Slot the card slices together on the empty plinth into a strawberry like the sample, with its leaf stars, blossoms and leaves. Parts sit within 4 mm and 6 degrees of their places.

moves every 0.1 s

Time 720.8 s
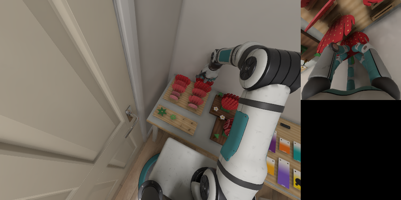C561 R603678391513597522547474584021t500481646i517494647m511515646r489515646l482495647e575558296

R502500501
hold
hold
hold
Rt500503500i497501500m498498500r502498500l504501500
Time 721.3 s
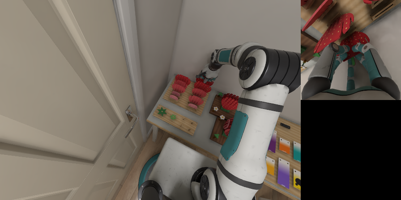C561 R604678391513597522547474584021t500481646i518494646m511515646r489515646l482495647e575559296

Rt500504500i496501500m497496500r503496500l505501500
Rt500504500i496501500l506502499
Rt500505500i495502500m497496500r503496500l506502499
Rt500504500i495502500m497496500l506502500
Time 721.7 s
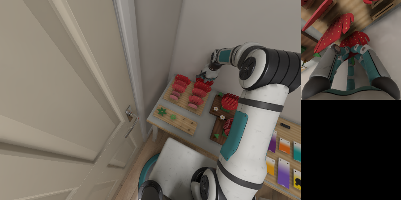C561 R604678391513597522547474584012t500487647i513495647m508512647r492512647l488496647e575559296

Rt500505500i495502500m500500499r500500499l505502500
Rt500505500i494502499m500500499r500500499l506502499
Rt500506500i493503499l508503501
Rt500506499i492503501
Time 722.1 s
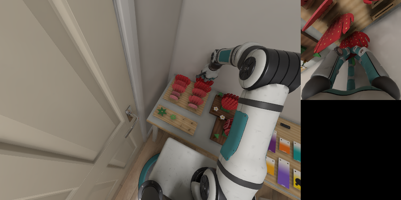C561 R604678391513597522547474584012t500489648i511497648m508513647r491514647l490497650e575559296

Rt500504498i492502500m499497498r501497498l508503499
R500496498t500505496i493502495m497493497r503494497l508502493
R500490498498500501500l508502492
R499483496495500503500i494501493
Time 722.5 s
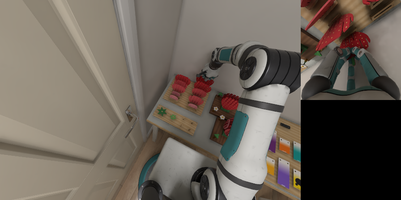C561 R603677391512597521548476584011t500490647i509497649m508513647r492513647l492498649e575558296

R498478493492500504500
R498475492493504504500i494502496l507502496
R501474492497510503500i495502497m498495497l506502496
R505475490499515503500t500504498
